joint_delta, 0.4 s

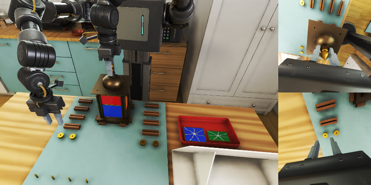R joints 105 10 -128 67 -63 28 -37, 640 -185 107, -1 0 -100, -9 100 0, 36. L joints 125 1 -107 100 -67 32 106, 459 4 258, 0 0 -100, -100 -9 0, 29. Torso joints 779. Base. Camera 1005 224 610, -77 -14 -63, -19 98 1

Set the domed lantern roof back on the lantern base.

R430492519448507456474500 L501500501501500500501471 B500500500
